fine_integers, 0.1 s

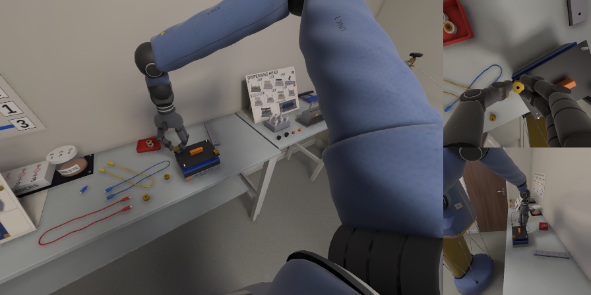R 708 -61 121, 0 0 -100, -46 -89 0, 12, tips 0 -19 177, 15 14 178, -15 17 178. Base. Camera 134 -37 592, 69 -29 -66, -39 -92 0
70763,-6112,12113,30479,-7421,33,1242,0,-1936,17707,1517,1435,17758,-1517,1677,17764,0,0,0

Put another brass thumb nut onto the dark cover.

70788,-6176,12034,28329,-13490,-9,57,0,-889,17321,1517,1000,17601,-1517,548,17343,-2,8,0
